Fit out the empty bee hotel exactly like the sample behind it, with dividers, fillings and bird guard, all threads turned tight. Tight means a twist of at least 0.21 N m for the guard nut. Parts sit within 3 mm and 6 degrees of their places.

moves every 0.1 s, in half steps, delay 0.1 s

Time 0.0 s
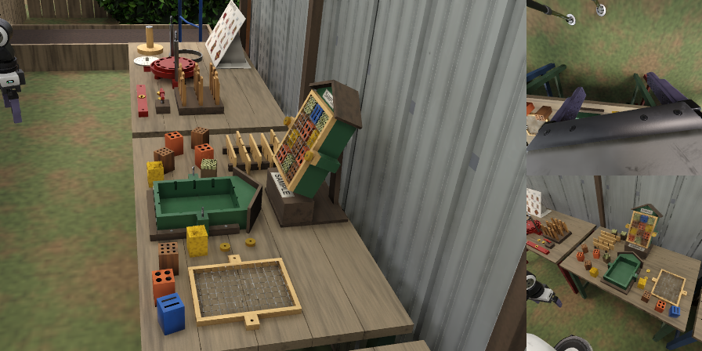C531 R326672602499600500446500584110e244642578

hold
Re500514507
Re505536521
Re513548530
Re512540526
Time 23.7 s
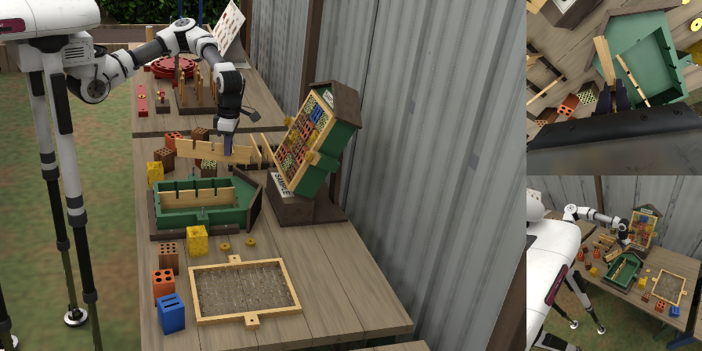C531 R478702609500600501492501400007e441633690

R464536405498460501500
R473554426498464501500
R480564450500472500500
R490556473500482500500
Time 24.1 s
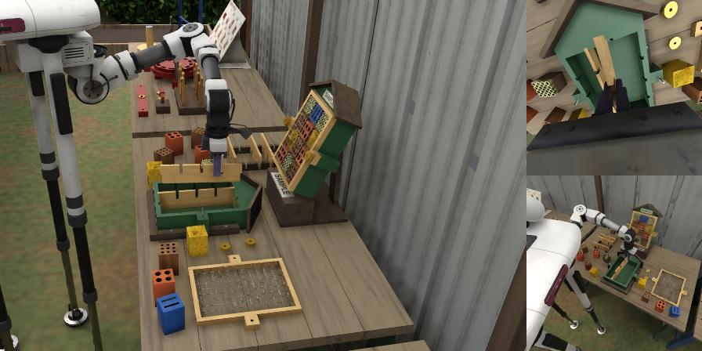C531 R472712593500600501517501401007e449634677

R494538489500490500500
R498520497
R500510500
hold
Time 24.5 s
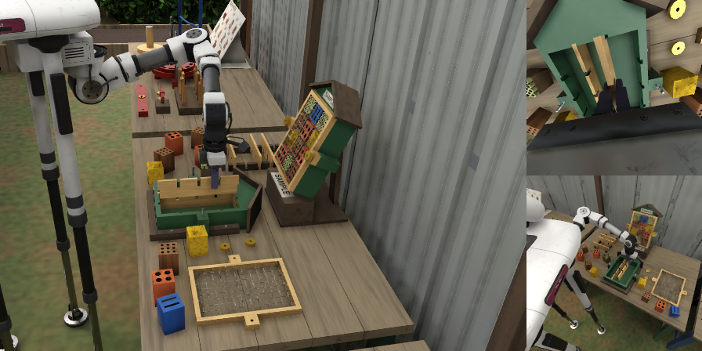C531 R471717591500600501522501402007e450637676

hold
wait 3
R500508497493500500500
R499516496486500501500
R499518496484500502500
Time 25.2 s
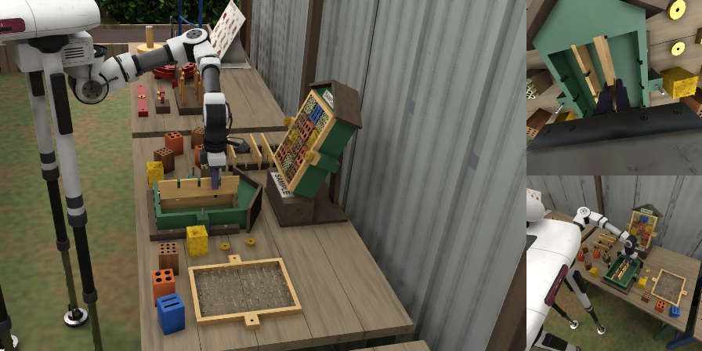C531 R472718591500600499521499402007e450637676

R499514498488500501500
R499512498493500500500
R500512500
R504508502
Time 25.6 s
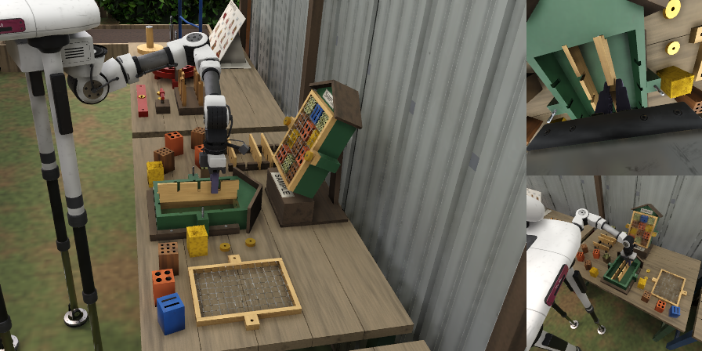C531 R471722590499600490521491403007e449642681

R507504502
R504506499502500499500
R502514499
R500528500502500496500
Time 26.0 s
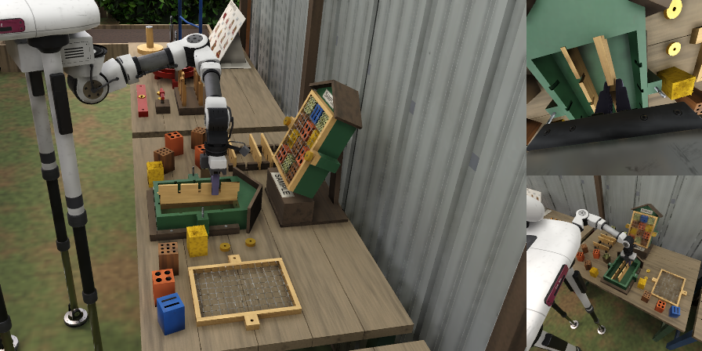C531 R472723591499600491521491403007e450642681

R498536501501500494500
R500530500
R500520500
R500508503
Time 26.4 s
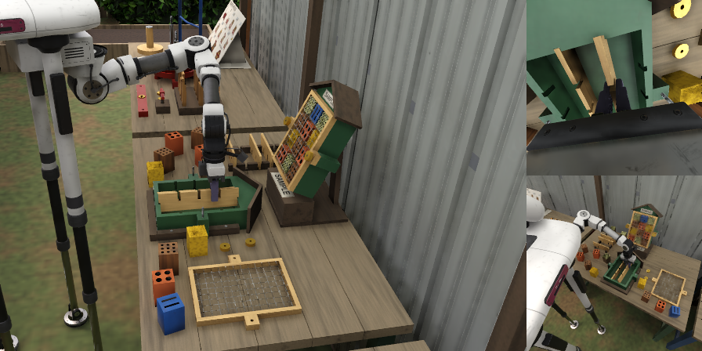C531 R472729591502600491521491403007e451645680

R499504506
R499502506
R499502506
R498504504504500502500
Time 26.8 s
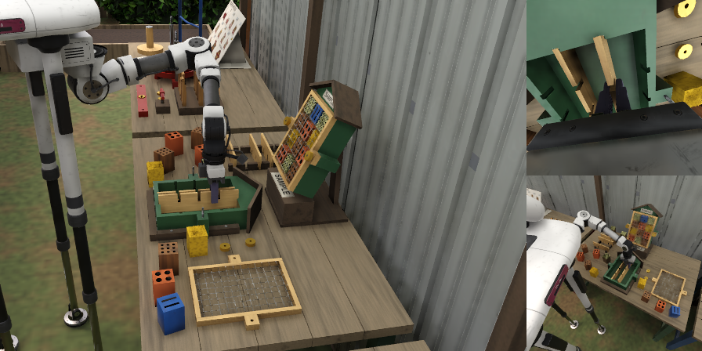C531 R472730591502600491521491403007e450645680

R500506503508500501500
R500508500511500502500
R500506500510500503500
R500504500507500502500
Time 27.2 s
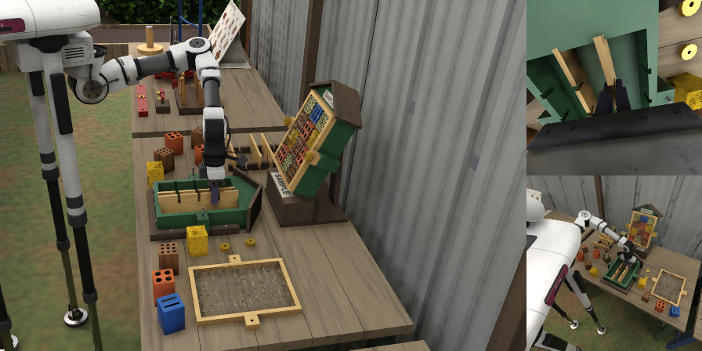C531 R472731591501600495522495402007e451645678

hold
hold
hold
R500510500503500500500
